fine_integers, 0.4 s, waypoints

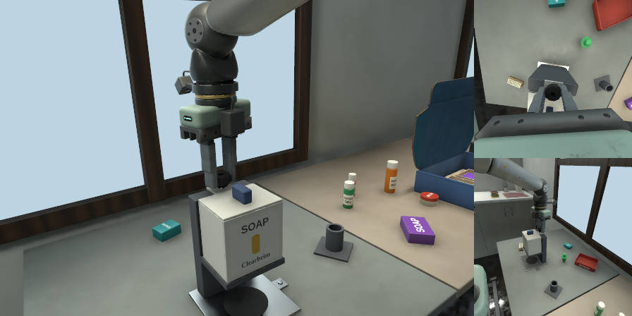R 474 112 219, 0 0 -100, 24 -97 0, 31. Camera 38 348 413, 81 -50 -31, -54 -84 -4
47441,11186,21868,-31163,-3843,-27,3058

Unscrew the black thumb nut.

47396,11275,21937,-31159,-3829,-7,4558
